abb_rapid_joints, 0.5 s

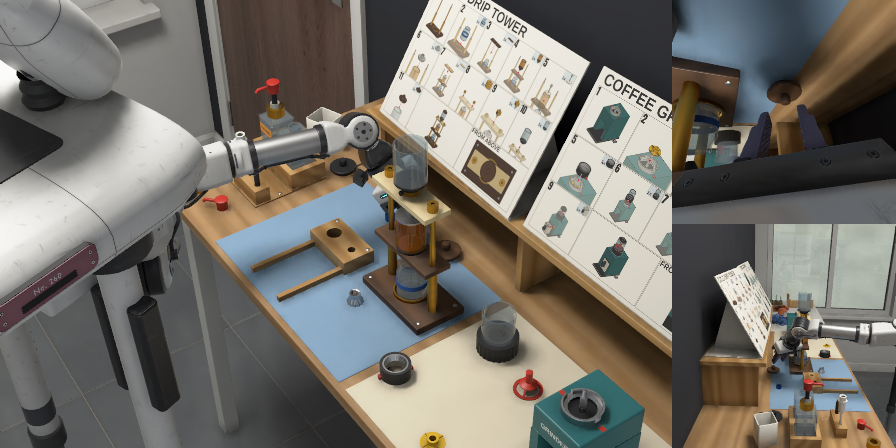R joints -46 71 86 80 81 64 48, 855 -82 70, 15 -59 -79, 97 25 -1, 34. Torso joints 672. Camera -439 -973 1329, 59 51 -62, 62 -78 -5
MoveAbsJ [-45.8,71.2,86.3,79.7,81.4,63.5,48.5], vmax, fine, tool0;
g_MoveTo 34.2;
Set_torso [672.5];

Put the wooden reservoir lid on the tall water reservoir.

MoveAbsJ [-44.5,70.2,87.2,79.0,83.1,61.1,47.7], vmax, fine, tool0;
